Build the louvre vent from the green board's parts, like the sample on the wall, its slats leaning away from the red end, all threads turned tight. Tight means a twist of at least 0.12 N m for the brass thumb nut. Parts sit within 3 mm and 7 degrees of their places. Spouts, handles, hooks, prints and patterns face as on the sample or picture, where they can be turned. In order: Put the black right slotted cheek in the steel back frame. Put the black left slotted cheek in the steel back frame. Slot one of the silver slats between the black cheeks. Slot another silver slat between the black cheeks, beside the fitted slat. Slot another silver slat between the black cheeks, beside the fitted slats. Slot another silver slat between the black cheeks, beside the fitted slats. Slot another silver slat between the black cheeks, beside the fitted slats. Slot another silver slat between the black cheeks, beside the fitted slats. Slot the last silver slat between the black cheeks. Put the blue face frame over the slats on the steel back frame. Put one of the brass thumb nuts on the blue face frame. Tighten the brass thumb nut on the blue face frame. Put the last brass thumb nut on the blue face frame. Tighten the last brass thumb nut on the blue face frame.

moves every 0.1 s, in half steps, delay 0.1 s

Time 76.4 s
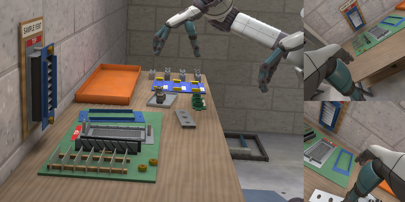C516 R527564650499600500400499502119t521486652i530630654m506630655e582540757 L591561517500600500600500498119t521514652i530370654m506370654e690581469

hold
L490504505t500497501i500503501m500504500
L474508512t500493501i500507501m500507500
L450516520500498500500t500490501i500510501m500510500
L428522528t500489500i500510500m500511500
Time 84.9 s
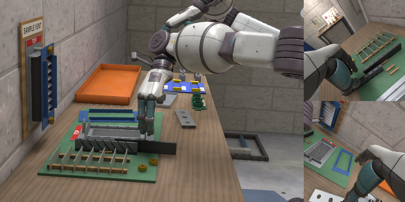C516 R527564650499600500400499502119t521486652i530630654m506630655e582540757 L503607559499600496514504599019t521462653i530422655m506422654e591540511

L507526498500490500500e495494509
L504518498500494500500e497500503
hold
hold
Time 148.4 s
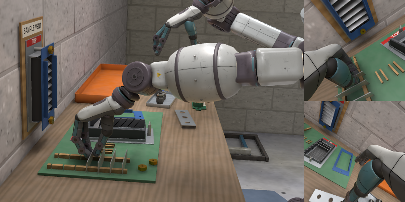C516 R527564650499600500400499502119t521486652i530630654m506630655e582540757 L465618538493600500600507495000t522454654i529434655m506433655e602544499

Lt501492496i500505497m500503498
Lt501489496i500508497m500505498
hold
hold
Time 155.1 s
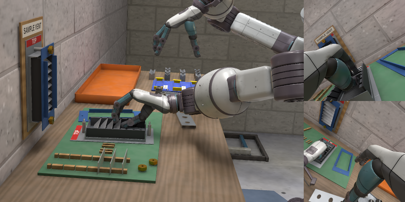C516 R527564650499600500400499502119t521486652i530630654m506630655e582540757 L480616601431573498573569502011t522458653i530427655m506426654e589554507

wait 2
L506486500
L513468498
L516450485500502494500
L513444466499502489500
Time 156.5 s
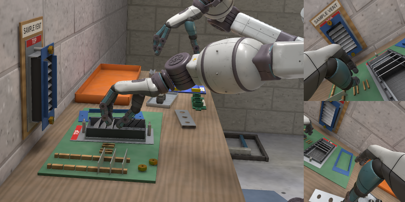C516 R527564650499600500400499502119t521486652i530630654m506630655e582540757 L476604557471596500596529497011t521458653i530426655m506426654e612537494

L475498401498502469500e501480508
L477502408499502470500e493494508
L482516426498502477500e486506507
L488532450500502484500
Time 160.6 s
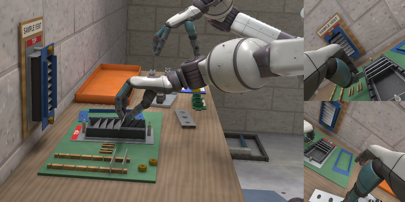C516 R527564650499600500400499502119t521486652i530630654m506630655e582540757 L488602585445583493583556500000t521451653i530435655m505433654e607538497

L532506597498496530500
L525514578497496524500
L519520557497496519500
L511528533498498511500
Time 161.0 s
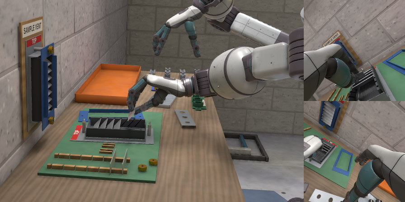C516 R527564650499600500400499502119t521486652i530630654m506630655e582540757 L493604601432572490572569501000t521452653i530435655m505433654e594540507

L504530514
L500522503
hold
hold
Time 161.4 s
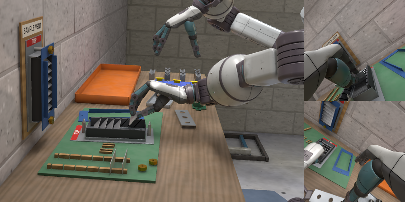C516 R527564650499600500400499502119t521486652i530630654m506630655e582540757 L493608601431572490572570501000t521452653i530435655m505433654e591543509

hold
L498500499502498501500
L496504502505494504500
L495506503503494505500
L493508502502496504500
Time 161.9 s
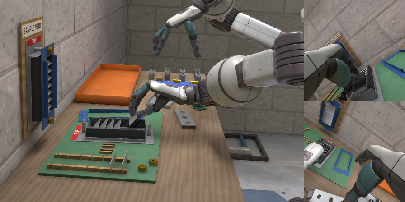C516 R527564650499600500400499502119t521486652i530630654m506630655e582540757 L492609602429570489570571504000t521452653i530435655m505433654e590544510

L492508501
L492508503
L495508503
L494508500501502498500
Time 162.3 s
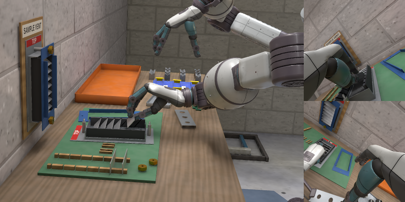C516 R527564650499600500400499502119t521486652i530630654m506630655e582540757 L490610602429570489569572505000t521452653i530435655m505433654e588545511

L494508498506504500500
L497506495508506499500
L497506492508506499500
L495504496507506501500
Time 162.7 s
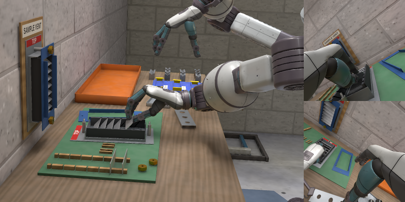C516 R527564650499600500400499502119t521486652i530630654m506630655e582540757 L489612601429570495570571506000t521452653i530435655m505433654e590547508

L494506498504504501500
L493506499
L493508499
L494508500
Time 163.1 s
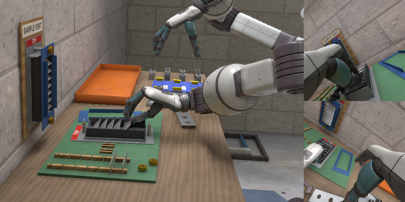C516 R527564650499600500400499502119t521486652i530630654m506630655e582540757 L488613601429570497570571506000t521452653i530435655m505433654e590549507

L494508500
L494508500
L494508500
L493508499
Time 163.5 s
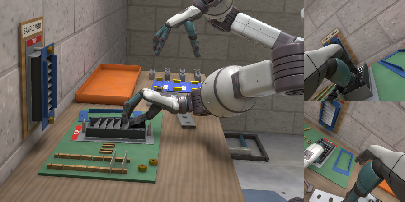C516 R527564650499600500400499502119t521486652i530630654m506630655e582540757 L486615601429570497570571506000t521452653i530435655m505433654e589550508

L494506500
hold
hold
hold
Lt501495498i500504498m500502499
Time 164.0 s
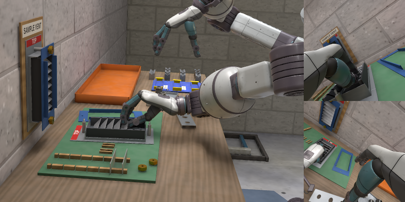C516 R527564650499600500400499502119t521486652i530630654m506630655e582540757 L486616601429570497570571506000t521452653i530435655m505433654e589550509

Lt499500500i500501500m500501500
Lt500501500i500499500m500499500
hold
Lt500501500i500499500m500498500
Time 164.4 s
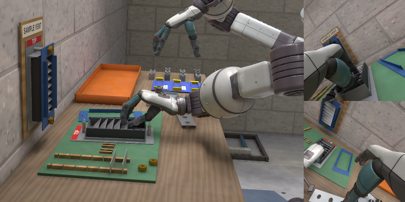C516 R527564650499600500400499502119t521486652i530630654m506630655e582540757 L486616601429570497570571506001t521454653i530433655m505432655e589550509

Li500499500m500498500
Lt500505500i500494500m500495500
Li500493500
hold
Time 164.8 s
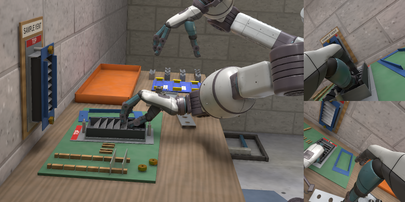C516 R527564650499600500400499502119t521486652i530630654m506630655e582540757 L486616601429570497570571506009t521457653i530429655m505427655e589550509

Lt500501500i500497500
hold
hold
L506484500
L513468498
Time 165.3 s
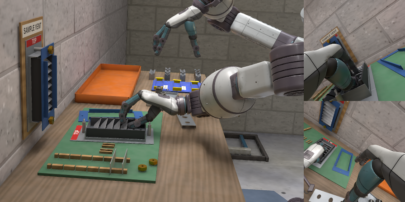C516 R527565650500600500400500502119t521486652i530630654m506630655e582540757 L487613601429570497570571506012t521458653i530426655m505426655e589550508

L517452483500502494500
L516446463501504487500
L504458435500504479500
L488482410499504470500
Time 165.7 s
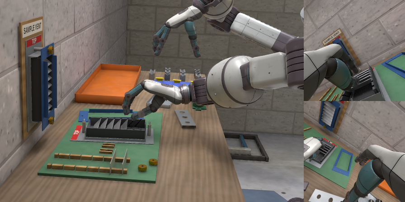C516 R527564650499600500400499502119t521486652i530630654m506630655e582540757 L489605591437578498578563504012t521458653i530426655m505426655e600543500

L480494398499506467500
L480496398499506467500
L480494398499506467500
L479494399499506467500
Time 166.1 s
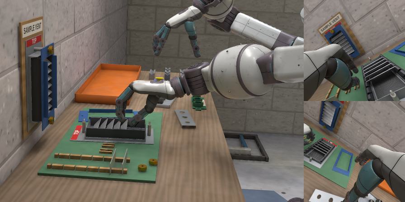C516 R527564650499600500400499502119t521486652i530630654m506630655e582540757 L485605568458591500591542500012t521458653i530426655m505426655e614538492

L479494399499504467500
L479496399499504467500e518460507
L478496401499504467500e506468511
L479500405498504469500e495486509
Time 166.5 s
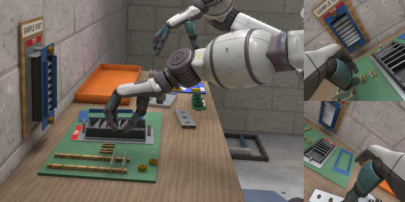C516 R527564650499600500400499502119t521486652i530630654m506630655e582540757 L482604549478598501598522497012t521458653i530426655m505426655e618530493

L484514427498504475500e490502505
L491534450499502483500
L494538473499500492500
L498534490498500496500
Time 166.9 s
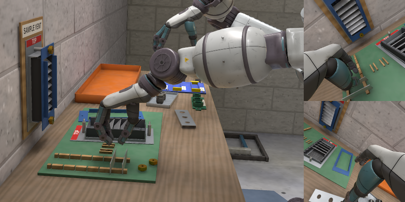C516 R527565650499600500400499502119t521486652i530630654m506630655e582540757 L481610537492600501600508495012t521458653i530426655m505426655e616532493

L501520498
hold
hold
hold
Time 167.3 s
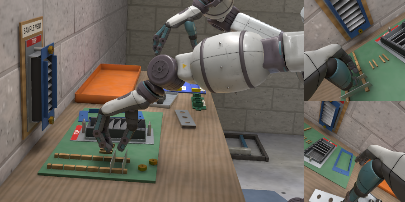C516 R527564650499600500400499502119t521486652i530630654m506630655e582540757 L481612537493600500600507495012t521458653i530426655m505426655e615533494

L500512500
L498522499
L498526499
L498520499
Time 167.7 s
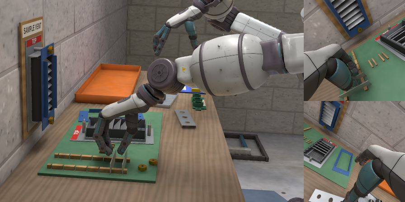C516 R527564650499600500400499502119t521486652i530630654m506630655e582540757 L480616537493600500600507495012t521458653i530426655m505426655e614533494

L500514500
hold
hold
Lt500498500i500503500m500502500
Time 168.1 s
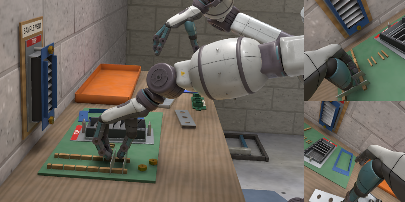C516 R527564650499600500400499502119t521486652i530630654m506630655e582540757 L480618537493600500600507495012t521458653i530426655m505426655e614534494

Lt500495500i500506500m500505500
Lt500495500i500507500m500505500
Lt500495500i500507500m500506500
Lt500495500i500505499m500505500
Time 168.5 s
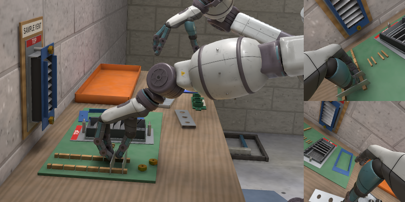C516 R527564650499600500400499502119t521486652i530630654m506630655e582540757 L480618537493600500600507495000t521453653i530433656m505432655e614534494

Lt500498500i500503499
Lt501496498i500504498m501501499
Lt501491497i499507498m501502498
Lt501488496i499509497m501503498
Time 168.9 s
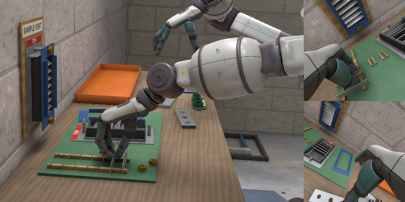C516 R527564650499600500400499502119t521486652i530630654m506630655e582540757 L480618537493600500600507495000t521452653i530434655m506433655e614534494

L500496500m500503498
L500482500t501488496i500509497m500504498
L502464501
L503440508500500503500
